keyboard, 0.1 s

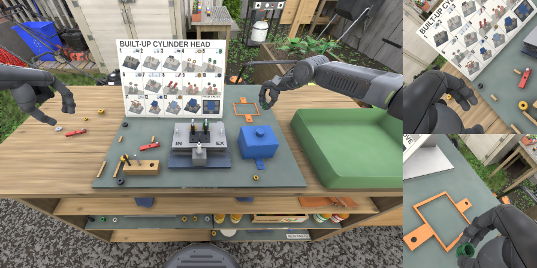R 268 421 559, 0 100 0, -37 0 93, 15, tips 15 31 124, 24 59 126, 6 62 125, -10 43 56, -22 42 51. L -332 250 295, 0 100 0, -26 0 -97, 28, tips 15 -25 124, 24 -69 125, 7 -68 125, -10 -40 66, -21 -39 59. Base. Head 0 45. Camera 493, 0 73 68, 100 0 0

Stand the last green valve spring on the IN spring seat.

R> a21 r8 s10 q2 x14
